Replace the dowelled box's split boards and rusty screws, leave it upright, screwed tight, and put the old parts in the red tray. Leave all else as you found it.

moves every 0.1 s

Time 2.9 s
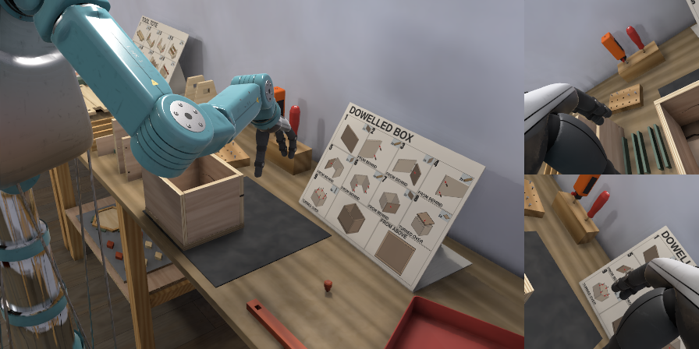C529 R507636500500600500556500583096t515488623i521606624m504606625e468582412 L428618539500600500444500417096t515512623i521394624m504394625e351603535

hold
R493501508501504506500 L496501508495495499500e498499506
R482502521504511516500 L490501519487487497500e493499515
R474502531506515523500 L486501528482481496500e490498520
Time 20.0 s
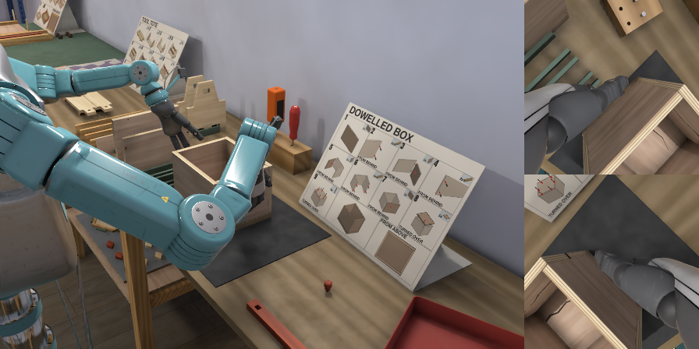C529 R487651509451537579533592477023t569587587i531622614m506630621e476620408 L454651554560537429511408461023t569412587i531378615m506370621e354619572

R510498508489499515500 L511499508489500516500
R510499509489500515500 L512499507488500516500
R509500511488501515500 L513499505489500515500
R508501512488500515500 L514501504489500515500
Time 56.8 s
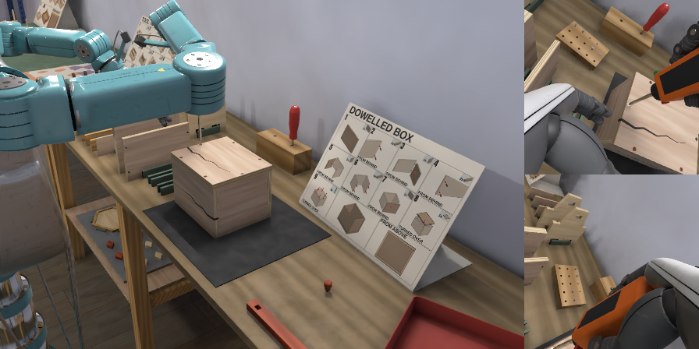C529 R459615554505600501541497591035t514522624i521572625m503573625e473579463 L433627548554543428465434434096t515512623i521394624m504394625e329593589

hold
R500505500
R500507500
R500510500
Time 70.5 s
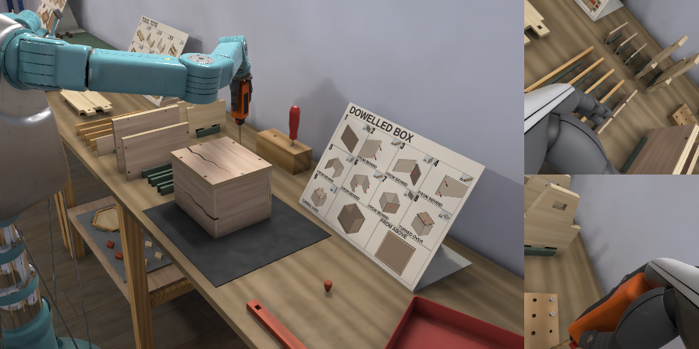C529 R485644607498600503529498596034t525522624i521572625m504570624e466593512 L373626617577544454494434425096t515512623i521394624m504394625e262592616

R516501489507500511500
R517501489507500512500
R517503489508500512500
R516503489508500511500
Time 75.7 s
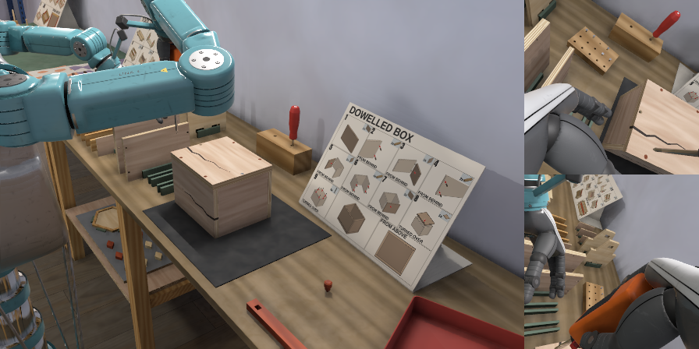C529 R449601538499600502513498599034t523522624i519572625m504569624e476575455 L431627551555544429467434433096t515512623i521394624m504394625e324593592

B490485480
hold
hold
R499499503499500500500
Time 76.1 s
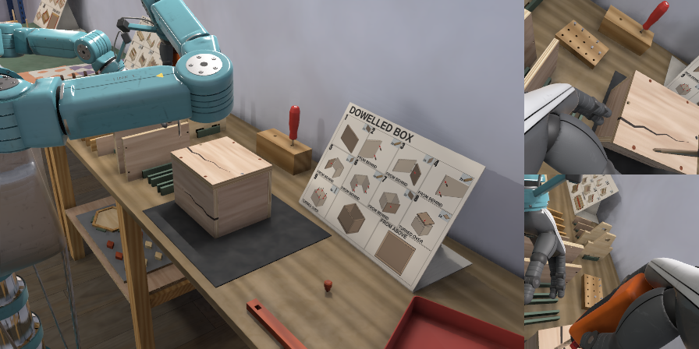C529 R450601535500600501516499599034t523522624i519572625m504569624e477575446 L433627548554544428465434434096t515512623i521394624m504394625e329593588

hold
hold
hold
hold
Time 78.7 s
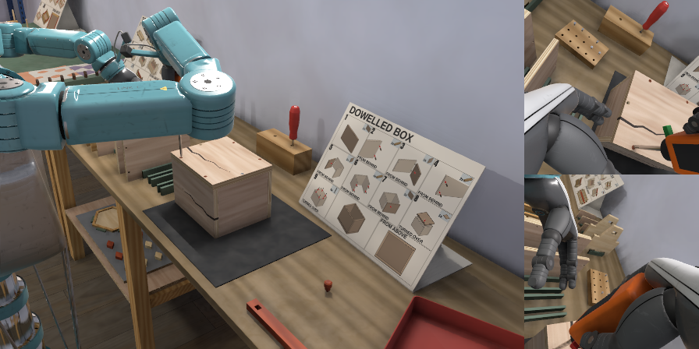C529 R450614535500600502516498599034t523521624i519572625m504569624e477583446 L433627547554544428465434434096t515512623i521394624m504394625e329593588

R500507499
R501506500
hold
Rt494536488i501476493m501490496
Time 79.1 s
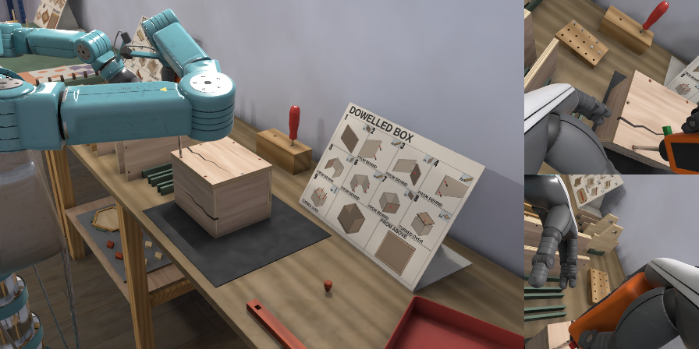C529 R450615535499600502516498599033t526522624i519572625m504568624e477583446 L433627547554544428465434434096t515512623i521394624m504394625e329593588

hold
R500506500
R500509500
R500512500
R501514500
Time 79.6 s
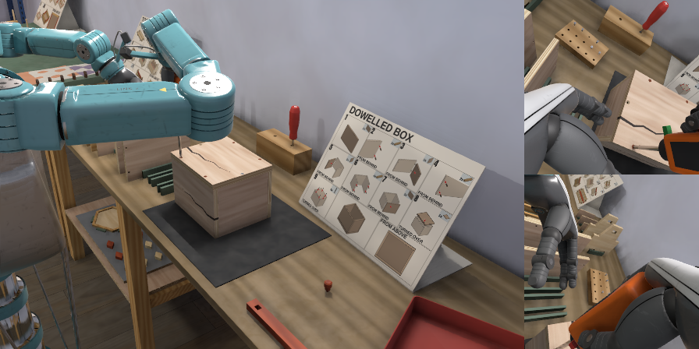C529 R450615535499600503517498599033t526522624i518572625m504568623e477583446 L433627547554544428465434434096t515512623i521394624m504394625e329593588

R501515500t494536487i502475492m501493498
R501516499
hold
R501517499
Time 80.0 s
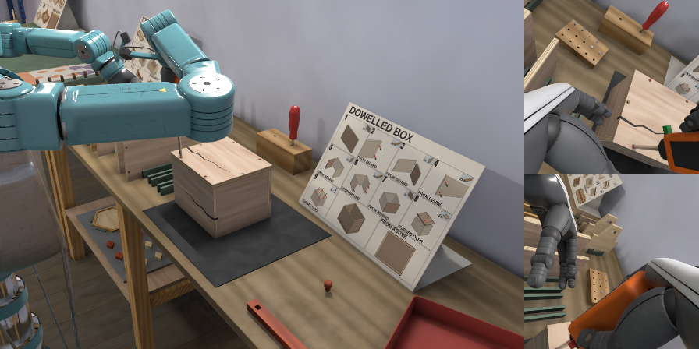C529 R450615535500600503517497599033t528522624i520572625m504568623e477583446 L433627547554544428465434434096t515512623i521394624m504394625e329593588

hold
hold
hold
hold
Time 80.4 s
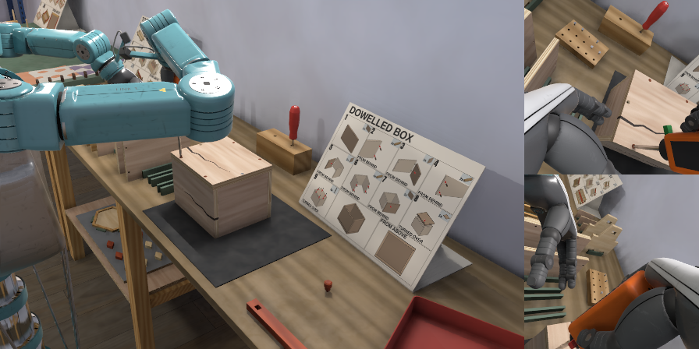C529 R450615535500600503516497599033t528522624i520572625m504568623e477583446 L433627547554544428465434434096t515512623i521394624m504394625e329593588

R501518500
R501518500
hold
R502518499499499501500
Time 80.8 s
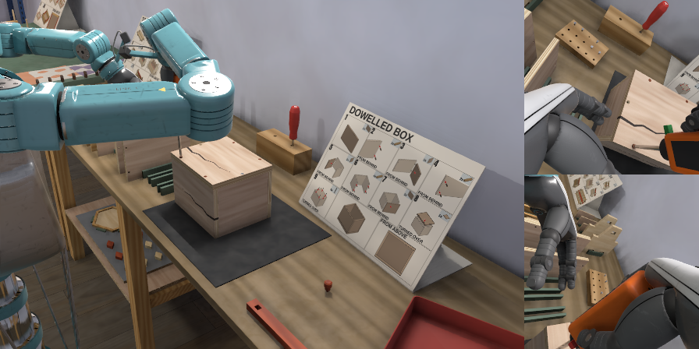C529 R450615536500600503516497599033t527521624i520572625m504568623e477583446 L433627547554544428465434434096t515512623i521394624m504394625e329593588

R502518499
R501518499
R501518499
R501518500
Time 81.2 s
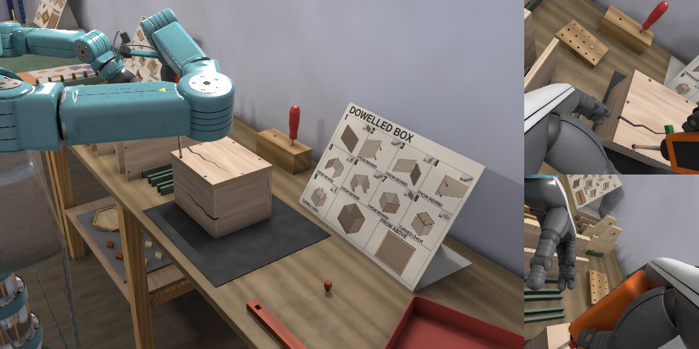C529 R450614535499600503516497599033t527521624i520572625m504568623e477583446 L433627547554544428465434434096t515512623i521394624m504394625e329593588

hold
R501518499
R501518499
hold
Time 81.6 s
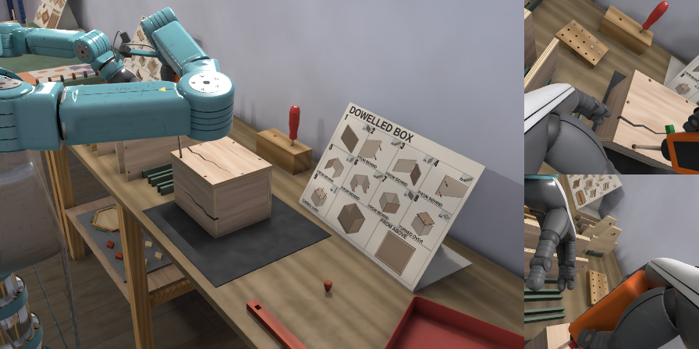C529 R450614535499600503516497599033t527521624i520572625m504568623e477583446 L433627547554544428465434434096t515512623i521394624m504394625e329593588

hold
R501518499
hold
hold
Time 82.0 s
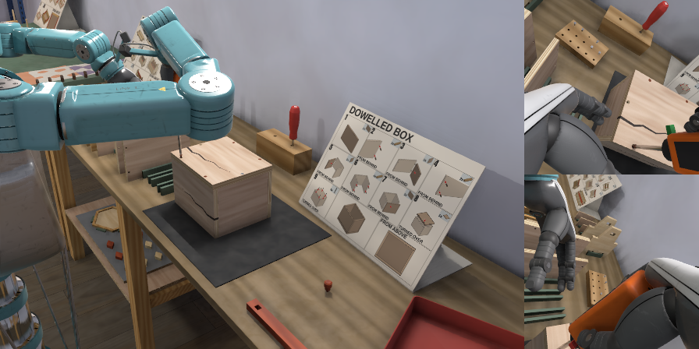C529 R450614535499600503516497599033t527521624i520572625m504568623e477583446 L433627547554544428465434434096t515512623i521394624m504394625e329593588

hold
R502518500
hold
hold
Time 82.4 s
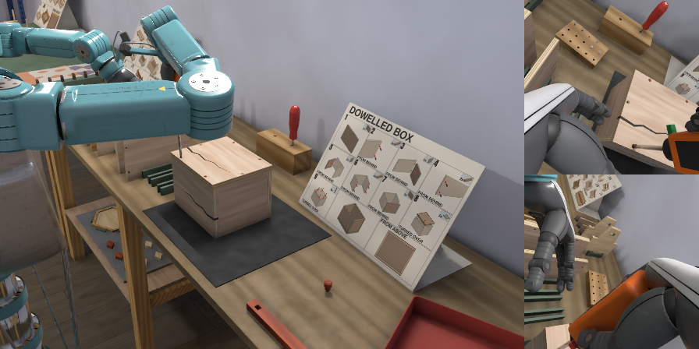C529 R450613536499600503516497599033t527521624i520572625m504568623e477583446 L433627547554544428465434434096t515512623i521394624m504394625e329593588

R501519499
R501519499
R501519499
R502518499
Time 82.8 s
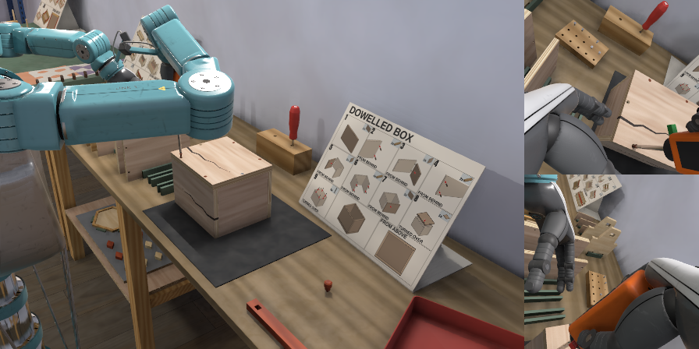C529 R450613536499600503516497599033t527521624i520572625m504568623e477582446 L433627547554544428465434434096t515512623i521394624m504394625e329593588

hold
hold
hold
R501519499
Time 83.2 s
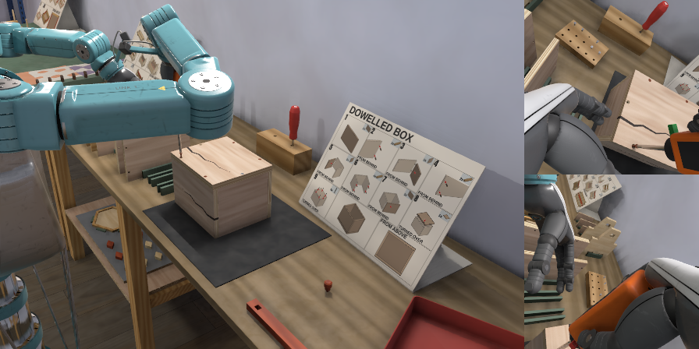C529 R450612536499600504516497599033t527521624i520572625m504568623e477582446 L433627547554544428465434434096t515512623i521394624m504394625e329593588

hold
R502519499
R502519499
hold
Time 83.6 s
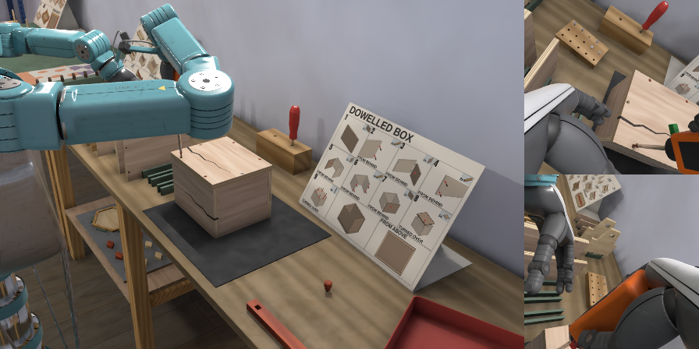C529 R450612536499600504516496599033t526522624i520572625m504568623e477582446 L433627547554544428465434434096t515512623i521394624m504394625e329593588

hold
hold
hold
R501510499499500500500
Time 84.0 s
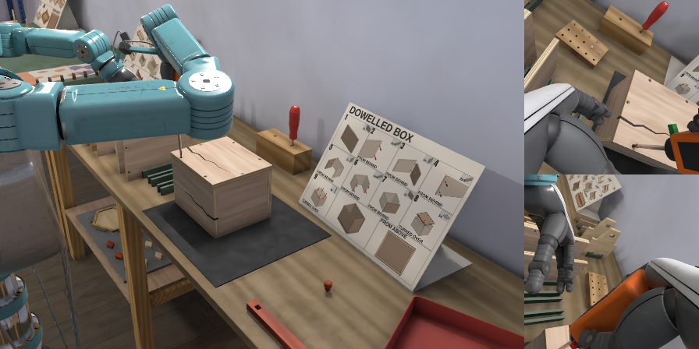C529 R450612536499600504516496599033t526521624i521572625m504568623e477582446 L433627547554544428465434434096t515512623i521394624m504394625e329593588

R500503499500500500500
R500500499
R500498499
R500495500
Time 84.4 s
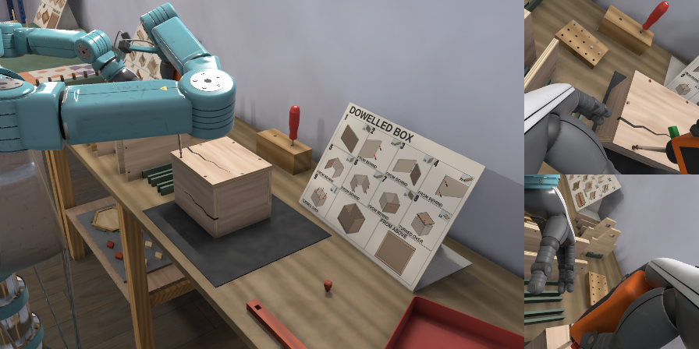C529 R450612535499600503516497599034t523521624i521572625m505570624e477582445 L433627547554544428465434434096t515512623i521394624m504394625e329593588

R500491501
R500488500501500499500
R500486500
R500486500t501536486i499475492m500489496
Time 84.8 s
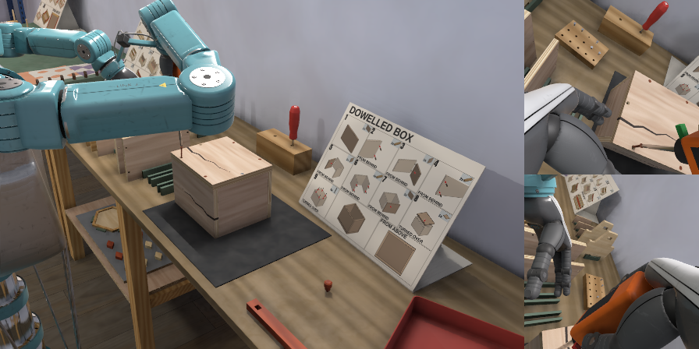C529 R450607535500600504516496599035t521521624i521572625m505571624e477580446 L433627547554544428465434434096t515512623i521394624m504394625e329593588

R499487500
R499491500
hold
Rt502536486
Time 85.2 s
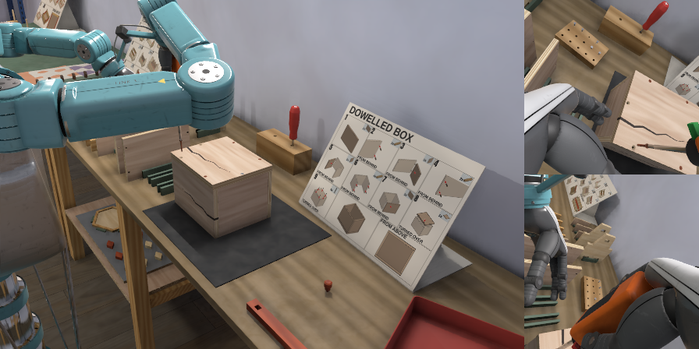C529 R449604535500600504516496599035t522521624i521572625m504571624e477578446 L433627547554544428465434434096t515512623i521394624m504394625e329593588

hold
hold
hold
R517492486500503499500
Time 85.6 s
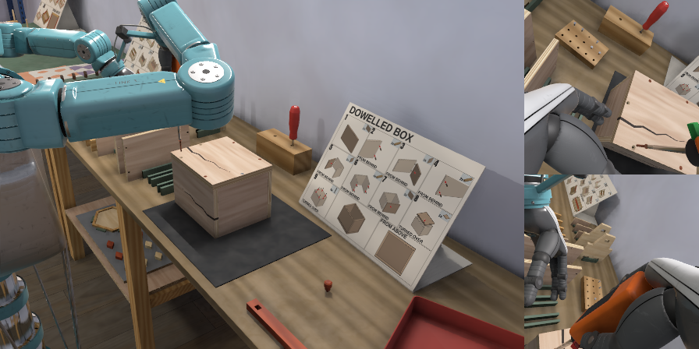C529 R449604535500600504516496599034t523522624i521572625m504570624e477578446 L433627547554544428465434434096t515512623i521394624m504394625e329593588

R533485473500507498500
R542483465499509497500
R541486465499509497500t502536487e504491463
R541491466499509497500
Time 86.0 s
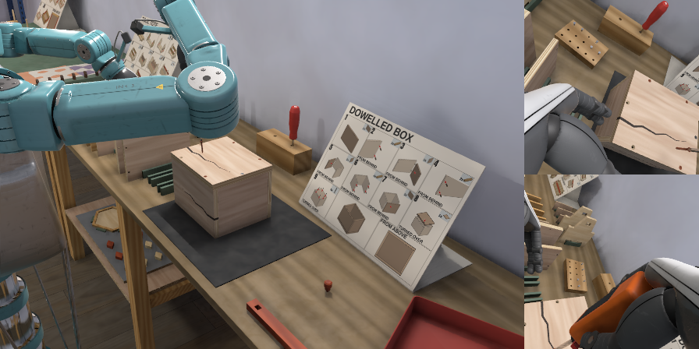C529 R465598522504600504527496596034t524522624i521572625m504570624e479576432 L433627547554544428465434434096t515512623i521394624m504394625e329593588

R541497467499509496500
R542502466499509496500
R542506465499509497500
R541510466499509497500
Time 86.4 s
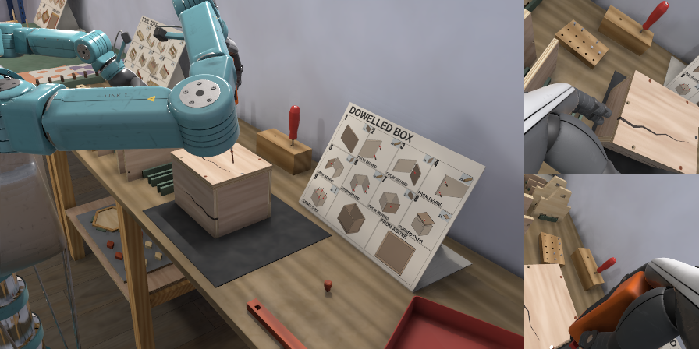C529 R483599508509600502539495592034t525522624i521572625m504570624e479577417 L433627547554544428465434434096t515512623i521394624m504394625e329593588

R541513467499509496500
R541514467499509496500
R541514466500509497500
R540513466500509497500e491502472
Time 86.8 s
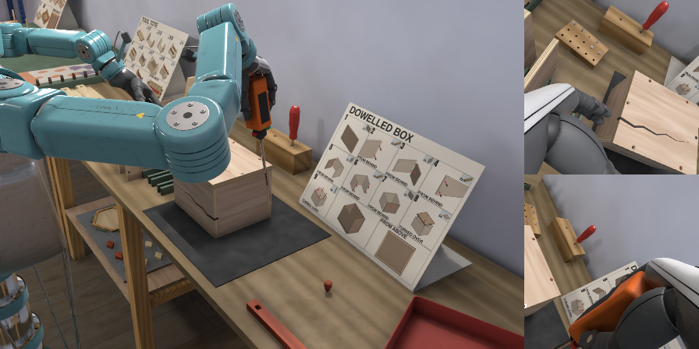C529 R500605494514599499550493586034t525522624i521572625m504570624e476580404 L433627547554544428465434434096t515512623i521394624m504394625e329593588

R540513467499509496500e491501475
R540514467499509496500e491502478
R540515467499509497500
R540514467499509497500
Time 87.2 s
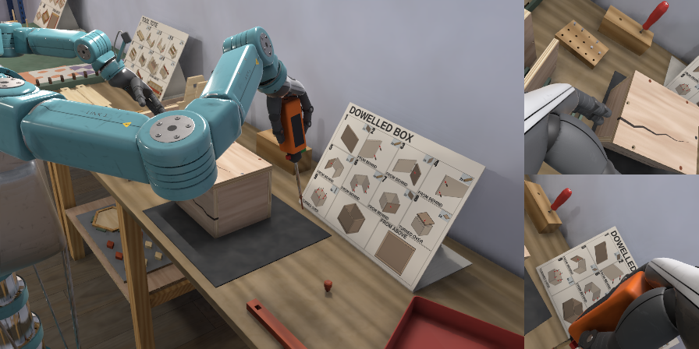C529 R518611479518598496561492579034t525522624i521572625m504570624e472581394 L433627547554544428465434434096t515512623i521394624m504394625e329593588

R540513467499508497500
R540513467500508496500
R540513467500509496500
R541514467499509496500
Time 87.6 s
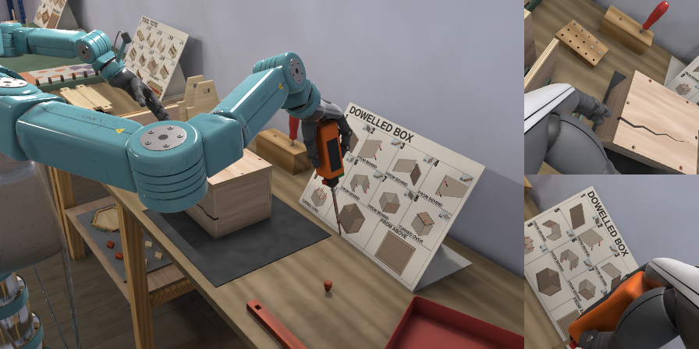C529 R535617465522597493570489571034t526522624i521572625m504569624e470582390 L433627547554544428465434434096t515512623i521394624m504394625e329593588

R541514467499509497500
R540514467499509497500
R540514467500509496500
R540514468500509496500
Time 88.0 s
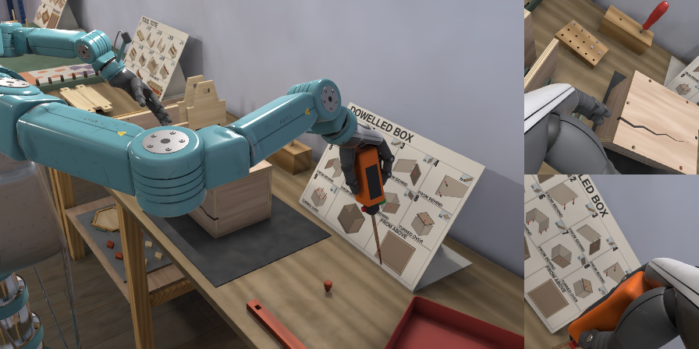C529 R552623451525596489578487561034t526522624i521572625m504569624e470584390 L433627547554544428465434434096t515512623i521394624m504394625e329593588

R539515468499509496500
R536522471499508497500e505505512
R532531475500507497500e507507515
R522540484500505497500
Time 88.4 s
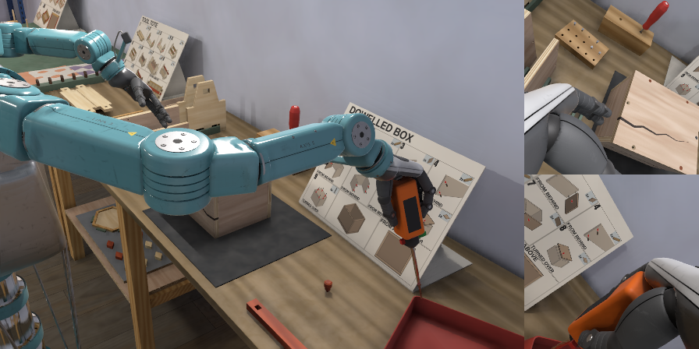C529 R568633438528595485584484552034t526522624i521572625m504569624e472587395 L433627547554544428465434434096t515512623i521394624m504394625e329593588

R511546492
R504536498
R501520500
R499510501
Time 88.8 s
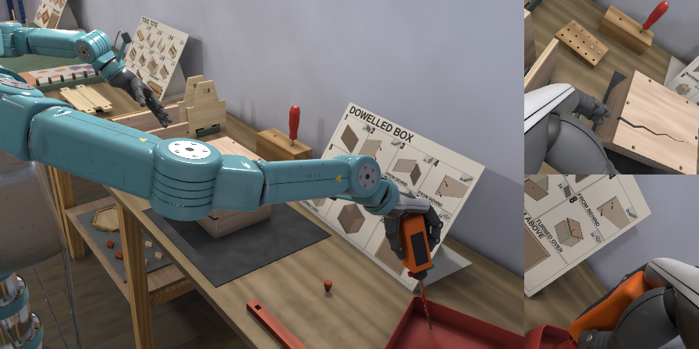C529 R571647436529595485585482550034t526522624i521572625m504569624e474592399 L433627547554544428465434434096t515512623i521394624m504394625e329593588

R499510500
R500510499
hold
hold
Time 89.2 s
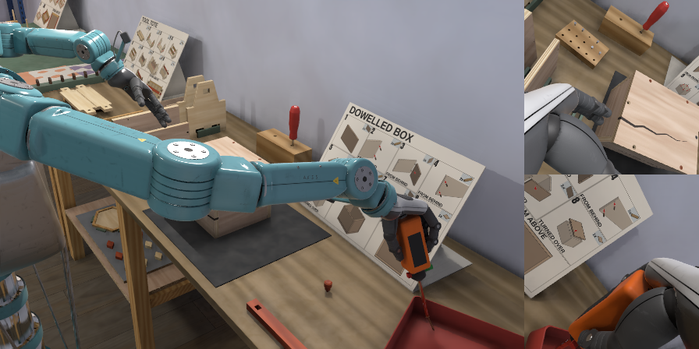C529 R571649436530594485584482550034t527522624i521572625m504569624e473592399 L433627547554543428465434434096t515512623i521394624m504394625e329593588

hold
hold
hold
hold
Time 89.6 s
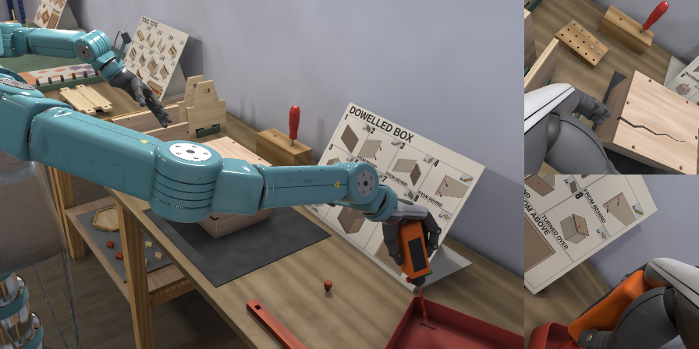C529 R571650436529594484585482550034t527522624i521572625m504569624e474593400 L433627547554544428465434434096t515512623i521394624m504394625e329593588

R500498501
R499497501
hold
hold
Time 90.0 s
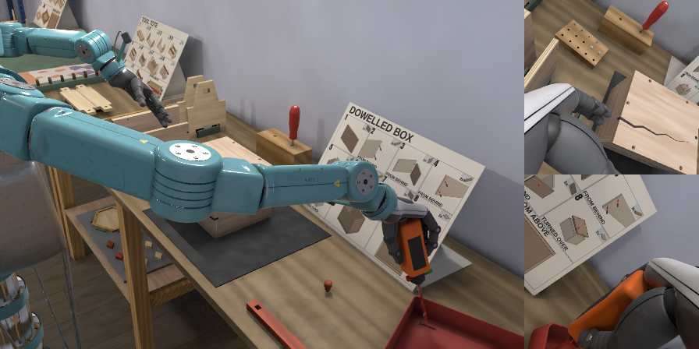C529 R571650436529594484585482550034t527522624i521572625m504569624e473593399 L433627547554544428465434434096t515512623i521394624m504394625e329593588

hold
R500490500500501500500
R498479501
R492468510500498501500
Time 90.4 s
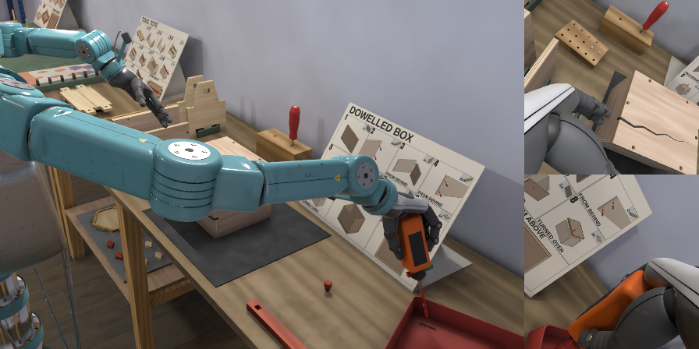C529 R570646436529594484585482550034t527522624i521572625m504569624e473591398 L433627547554544428465434434096t515512623i521394624m504394625e329593588

R484463521500496502500
R476467533501494503500
R472475538501493503500
R470482542501492504500
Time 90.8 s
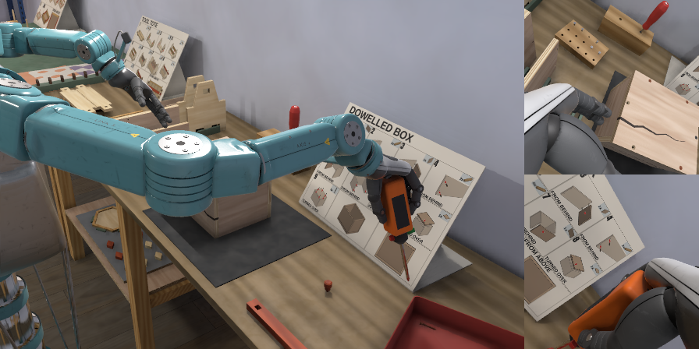C529 R562633448527595487581485556034t527522624i521572625m504569624e473587396 L433627547554544428465434434096t515512623i521394624m504394625e329593588

R470484542501492504500e503494505
R469484543501492504500e504495508
R469485543501492504500e504495509
R469485543501492504500
